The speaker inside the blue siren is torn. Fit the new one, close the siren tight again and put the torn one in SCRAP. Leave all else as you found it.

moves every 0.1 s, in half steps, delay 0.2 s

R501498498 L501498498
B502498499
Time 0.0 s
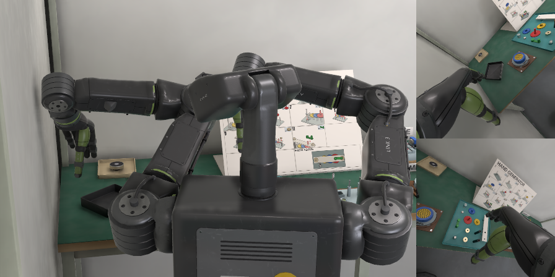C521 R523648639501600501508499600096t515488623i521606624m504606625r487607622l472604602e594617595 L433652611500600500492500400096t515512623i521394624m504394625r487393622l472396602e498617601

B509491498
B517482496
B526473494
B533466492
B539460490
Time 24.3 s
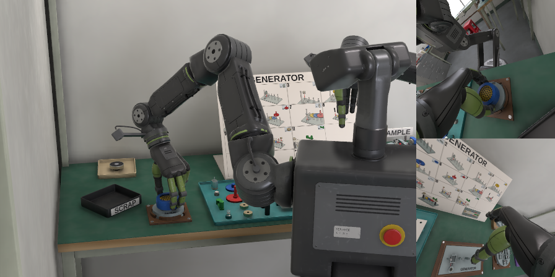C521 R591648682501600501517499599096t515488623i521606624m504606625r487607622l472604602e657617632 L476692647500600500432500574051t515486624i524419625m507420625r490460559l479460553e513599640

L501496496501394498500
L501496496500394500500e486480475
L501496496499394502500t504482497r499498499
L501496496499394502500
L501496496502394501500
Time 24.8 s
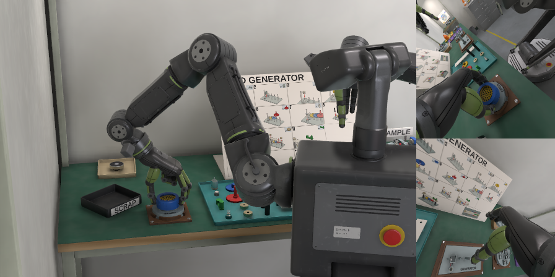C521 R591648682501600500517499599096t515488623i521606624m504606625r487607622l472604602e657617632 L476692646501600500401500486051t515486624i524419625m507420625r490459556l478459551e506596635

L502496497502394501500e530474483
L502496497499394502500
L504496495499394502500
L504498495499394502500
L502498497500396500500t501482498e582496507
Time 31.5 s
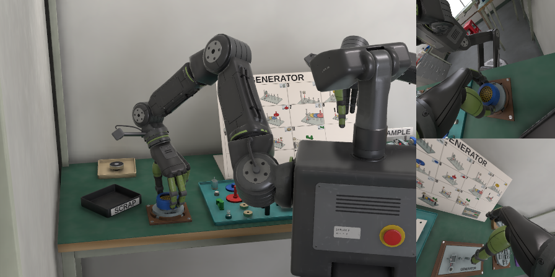C521 R591648682501600500517499599096t515488623i521606624m504606625r487607622l472604602e657617632 L477691647500600499426500567051t514487625i524421625m507421625r490459558l479460553e510598638

L502498497502396501500m499509498r499499499l500499499e478484476
L502496497500396500500
L500496497500396500500
L500496497500396500500
L501498496500398500500e519476482
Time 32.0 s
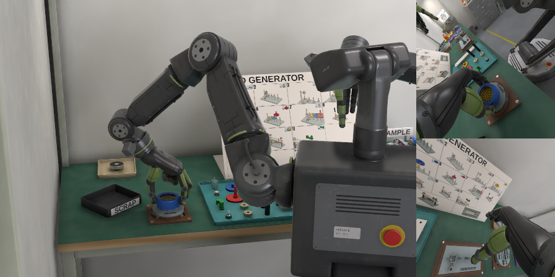C521 R591648682501600500517499599096t515488623i521606624m504606625r487607622l472604602e657617632 L477691647500600500403500477051t515487625i524421625m506421625r490458556l478458551e506595633

L502496497500396500500
L502496497499396502500
L502498497499396502500e556480495
L501498498499398502500
L500496497499396502500
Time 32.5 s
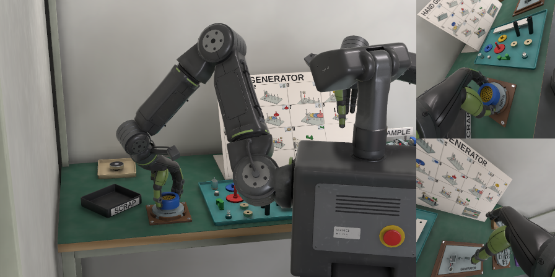C521 R591648682501600500517499599096t515488623i521606624m504606625r487607622l472604602e657617632 L477691647501600500464500407051t515487625i524421625m506421625r489458556l478458551e516589630

L502498497499398502500
L502496497500396503500e592494491
L501494498500396503500e568470456
L502494497500396500500
L504494498498398499500
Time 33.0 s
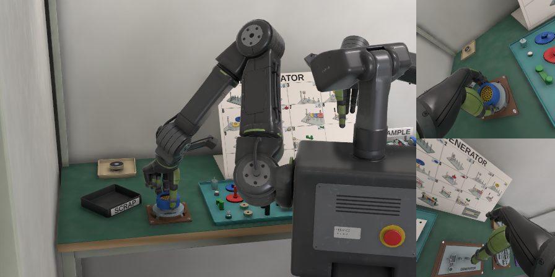C521 R591648682501600500517500599096t515488623i521606624m504606625r487607622l472604602e657617632 L476691647500600500548500412051t515487625i524421626m506421625r489458556l478458551e534588631

L504494501497398500500
L504492498499410502500
L502494497500432500500e481488486
L501496498500460500500t500482497r500499499
Le486494495
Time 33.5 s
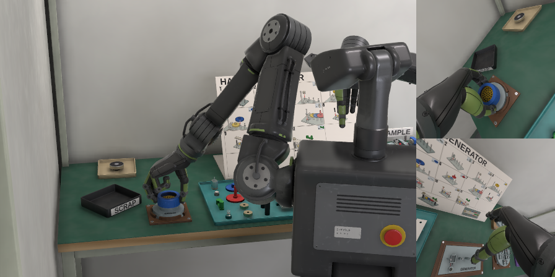C521 R591648682501600500517499599096t515488623i521606624m504606625r487607622l472604602e657617632 L477690646500600500599500485051t516487625i524421626m506421625r489458556l478458551e545584623

hold
hold
L500490497
L500484497
L501480498e485484476
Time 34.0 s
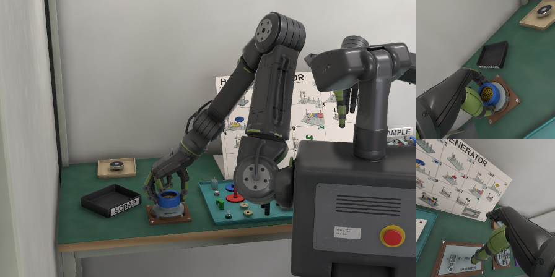C521 R591648682501600500517499599096t515488623i521606624m504606625r487607622l472604602e657617632 L477690646500600500600500503051t515487624i524421626m506421625r490457556l478458551e542583621

L499480502500504500500e480482473
L491478516500520500500e469482472
L483478532500540500500e458482473
L475484554502562501500e456492489
L467492568502578501500e459504512
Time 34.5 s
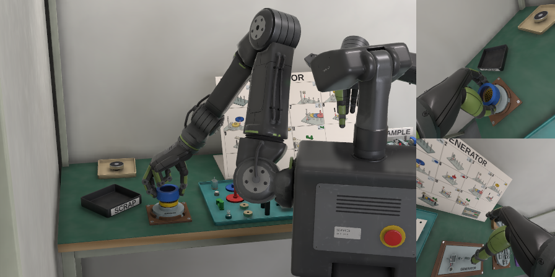C521 R591648682501600500517499599096t515488623i521606624m504606625r487607622l472604602e657617632 L476685648500600500600500496051t515487624i524421626m506421625r490457556l478458551e538579616

L462496574500586500500e454514528
L463498577502588501500t499482497m501509498e458524543
L464500575502590501500e447530545
L464502575502588501500e427532538
L467522561501574498500e426542542
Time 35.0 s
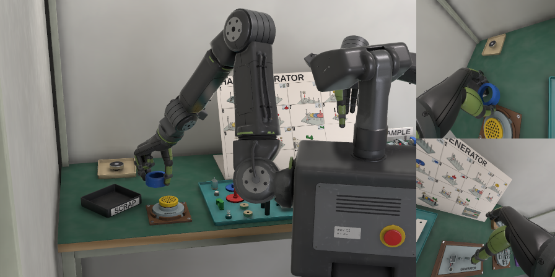C521 R591648682501600501517499599096t515488623i521606624m504606625r487607622l472604602e657617632 L466684668500600500569500427051t514488624i524421626m507421625r490457556l478458551e521582621

L474540545503556500500t502482498e431548543
L487550528502534501500e441540529
L496548512502516501500e454530515
L499536502
L501520498
